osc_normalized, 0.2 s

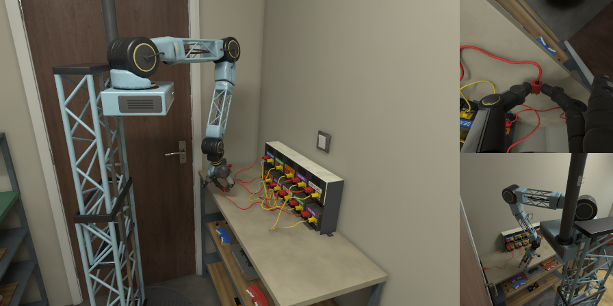R 408 261 60, 23 29 -93, -79 62 0, 16, tips 0 -21 176, 30 113 167, 0 18 177, -30 123 159. Base. Camera 285 -1076 737, 11 94 -34, 99 -11 2

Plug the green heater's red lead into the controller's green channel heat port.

[0.042, -0.093, 0.021, -0.005, -0.003, -0.232, 0.99, 0.000, 0.000, 0.000, 0.000, 0.000, 0.000, 0.000, 0.000, 0.000, 0.000, 0.000, 0.000, 0.000, 0.000, 0.000]
